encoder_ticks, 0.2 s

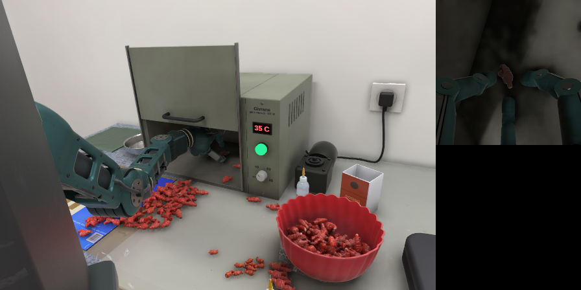R joints 30 35 56 92 32 87, 604 -440 24, 36 -67 -65, -31 57 -76, 36, tips 0 -26 152, 23 13 152, -23 13 152. Torso joints 546. Camera -256 -140 441, 87 -30 -40, -36 -93 -7
2391,2443,2690,3100,2408,3041,36,0,-26,152,23,13,152,-23,13,152,546

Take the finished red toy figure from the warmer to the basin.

2378,2478,2621,3047,2450,3105,33,0,-23,152,21,12,152,-21,12,152,546
